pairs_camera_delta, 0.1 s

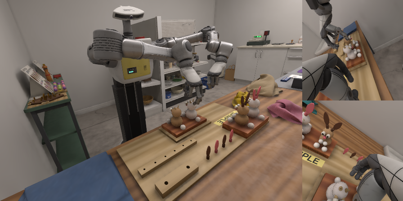R 197 -14 698, -2 85 52, 35 50 -79, 66, tips 12 10 134, 26 92 135, 7 92 136, -11 44 71. L 364 -77 849, 9 92 39, 66 -35 67, 9, tips 17 -33 122, 18 -69 123, 7 -47 80, -11 -43 71. Base. Camera 441, -9 -91 -39

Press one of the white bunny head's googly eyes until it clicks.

R: position x=+11 y=-3 z=+7 rotation rx=+0.0 ry=+0.1 rz=-0.3 thumb thumb_x=+0 thumb_y=-1 thumb_z=+0 index index_x=+0 index_y=+0 index_z=+0 middle middle_x=+0 middle_y=+0 middle_z=+0 ring ring_x=+0 ring_y=+0 ring_z=+0 | L: position x=+0 y=+0 z=+0 thumb thumb_x=-1 thumb_y=+1 thumb_z=+0 index index_x=+0 index_y=+0 index_z=+0 middle middle_x=+0 middle_y=+0 middle_z=+0 ring ring_x=+0 ring_y=+0 ring_z=+0 | base forward=+0 left=+0 turn_left=+0.0
